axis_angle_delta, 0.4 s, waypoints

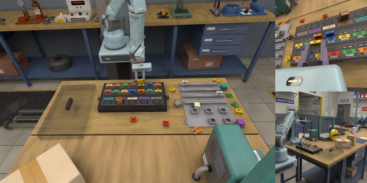R 519 165 948, 92 0 -39, -2 -100 -5, 26. Base. Camera 1229 185 1485, -75 -3 -66, 1 100 -5

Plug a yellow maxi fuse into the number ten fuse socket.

position: -0.9 0.6 -1.7; rotation: -0.79 -0.61 0.00 4.7; gripper: 1.6
base: 0.0 0.0 0.0
